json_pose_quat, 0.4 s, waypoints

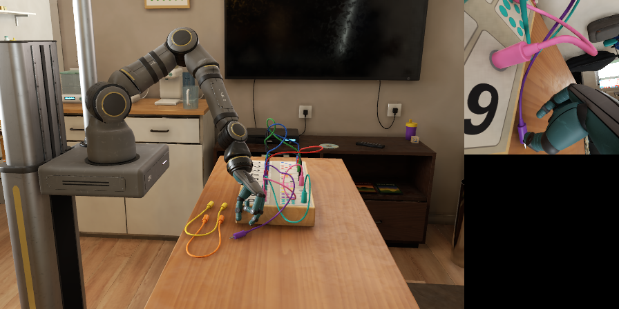R 445 -159 43, -26 -34 -91, 80 -60 0, 15, tips 13 20 104, 13 59 105, 6 36 62. Base. Camera 517 -1122 465, -10 96 -26, 99 11 0
{"arm": {"position": [0.445, -0.159, 0.043], "rotation": [0.095, 0.874, 0.435, -0.195], "gripper": 0.015, "thumb": [0.013, 0.020, 0.104], "index": [0.013, 0.059, 0.105], "middle": [0.006, 0.036, 0.062]}, "base": [0.000, 0.000, 0.000]}

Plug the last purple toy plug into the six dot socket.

{"arm": {"position": [0.437, -0.172, 0.012], "rotation": [0.084, 0.892, 0.407, -0.179]}}
